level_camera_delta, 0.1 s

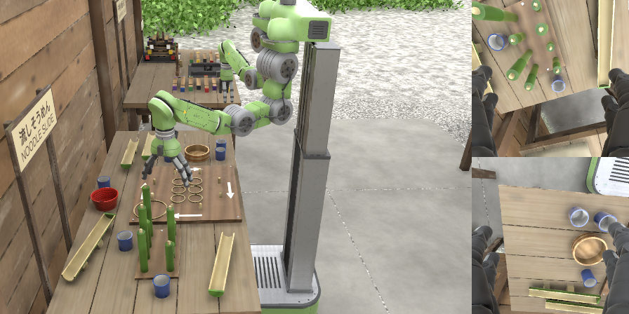R -30 803 2219, 0 100 0, 20 0 -98, 126, tips 18 -74 147, 18 74 147, -18 74 147, -18 -74 147. L -206 738 1237, 0 100 0, 96 0 -28, 126, tips 18 74 147, 18 -74 147, -18 -74 147, -18 74 147. Base. Camera 1086, 1 47 88, 100 -3 0

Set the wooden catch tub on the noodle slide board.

R500500500500500500500 L500500500 B535547509
